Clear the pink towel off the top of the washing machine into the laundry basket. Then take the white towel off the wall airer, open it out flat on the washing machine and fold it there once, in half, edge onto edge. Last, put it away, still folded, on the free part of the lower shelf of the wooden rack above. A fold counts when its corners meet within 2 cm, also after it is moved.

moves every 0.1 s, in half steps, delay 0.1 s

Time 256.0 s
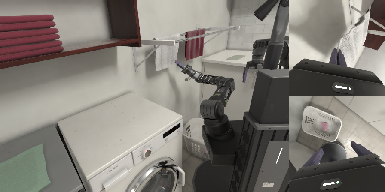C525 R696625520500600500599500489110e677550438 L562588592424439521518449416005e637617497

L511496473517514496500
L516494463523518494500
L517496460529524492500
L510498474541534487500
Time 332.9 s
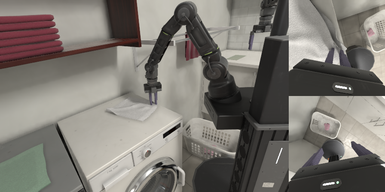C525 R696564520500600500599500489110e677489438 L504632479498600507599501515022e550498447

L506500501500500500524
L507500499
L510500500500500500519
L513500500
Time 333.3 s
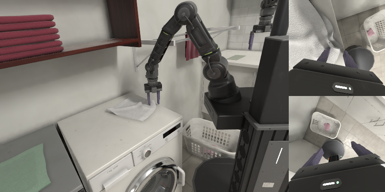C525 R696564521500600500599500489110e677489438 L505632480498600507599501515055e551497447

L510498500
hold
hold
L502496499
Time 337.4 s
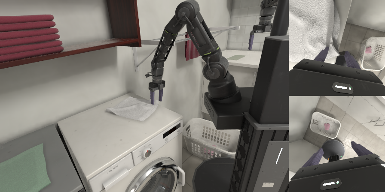C525 R696564521500600500599500489110e677489438 L510631484491600499577508563063e553496448

L502508499
L502508499
L502508499
L502508499
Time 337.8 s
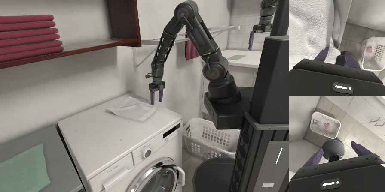C525 R696564520500600500599500489110e677489438 L510633484490600499577508563063e551497449

L502510499
L502498499
hold
hold
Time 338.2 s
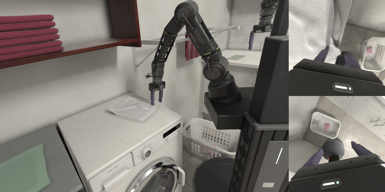C525 R696564520500600500599500489110e677489438 L510633484490599498577509563063e551497449

hold
hold
hold
L498502494
L494502487
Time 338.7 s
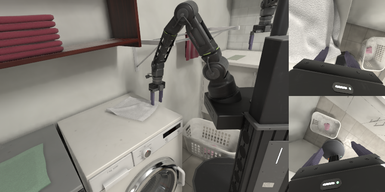C525 R696564521500600500599500489110e677489438 L509633483490600499577508563063e551497449

L490502482
L490502482
L494500489
L498502494
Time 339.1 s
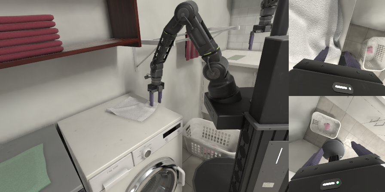C525 R696564520500600500599500489110e677489438 L508633481490600499577508563063e551497448

hold
hold
L496502493502500499485
L492502491502500499469
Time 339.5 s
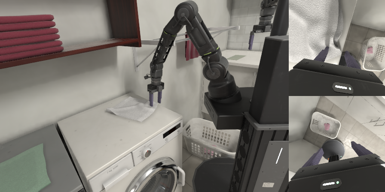C525 R696564521500600500599500489110e677489438 L507633481490600499577508563063e551497448

L490502488
L491502489500500500460
L492502491500500500466
L492504491502500499490
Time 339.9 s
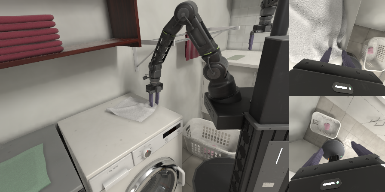C525 R696564520500600500599500489110e677489438 L504633478490599499577509563032e551497448

L494504489502500499490
L495504491500500497490
L498506494499498498492
L499506496500500500490
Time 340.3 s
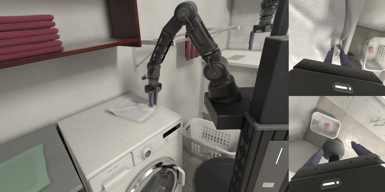C525 R696564520500600500599500489110e677489438 L503633477491600499577508563030e551498448

L500504497502500499490
L504504499502500499490
L504506499500500500493
L504506499499500498491
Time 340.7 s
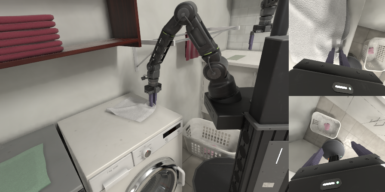C525 R696564520500600500599500489110e677489438 L503633477490599499577508563019e551497447

L504506499500500497491
L504506499502500499492
L504506499500500500495
L504506499500500500495
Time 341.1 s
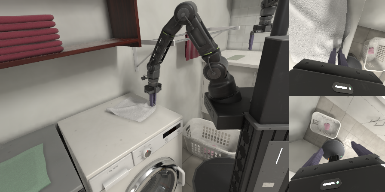C525 R696564520500600500599500489110e677489438 L503633477490599499577509563010e551497448

L504506499500500497495
hold
hold
hold
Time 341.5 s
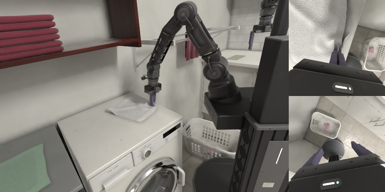C525 R696564520500600500599500489110e677489438 L503633477490600499577508563004e551498448

hold
L502498499
L500490497
L500484497
L500480497
hold
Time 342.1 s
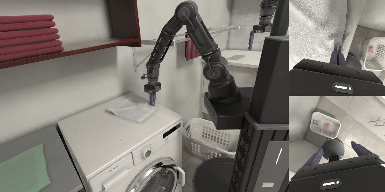C525 R696564521500600500599500489110e677489438 L502630476491600499577508563004e552496446

hold
hold
L496494495
L491492492
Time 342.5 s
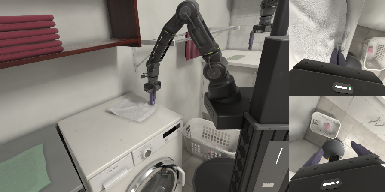C525 R696564521500600500599500489110e677489438 L502630476491600499577508563004e553496446

L491492489
L492492491
L495494494
hold
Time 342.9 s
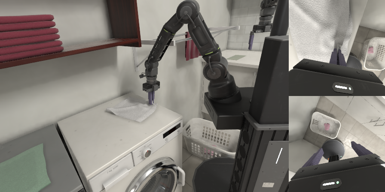C525 R696564520500600500599500489110e677489438 L500628475491600499577508563004e553496446

hold
hold
L503504500
L504508499
L506512501
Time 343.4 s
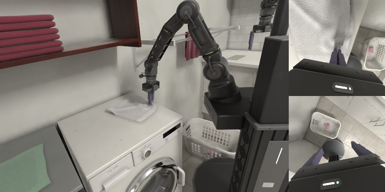C525 R696564520500600500599500489110e677489438 L500629474491600499577508563004e552496446

L506516501501500502506
L506512501
L504506499500500500520
L503502500
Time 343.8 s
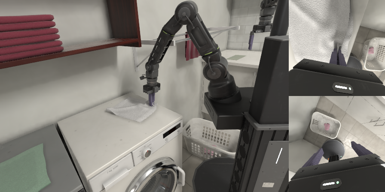C525 R696564521500600500599500489110e677489438 L501631475491600499577508563004e551497447

L504500502500504500530
L508498504499508498500
L511498507496510498525
L510498510496512498500
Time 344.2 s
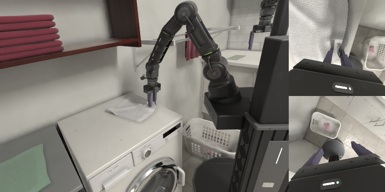C525 R696564520500600500599500489110e677489438 L502632475491600499579507561033e551497447

L512496508499514498518
L512496508499516498500
L512498508496518498504
L508498506497522500500
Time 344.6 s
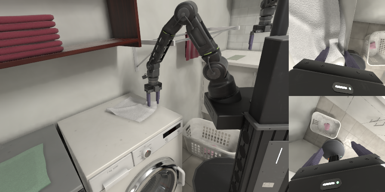C525 R696564520500600500599500489110e677489438 L504631478492600498585508552060e551497448

L505498506500528500500
L505496506500532500500
L505496506500530500500
L504498505500524500500
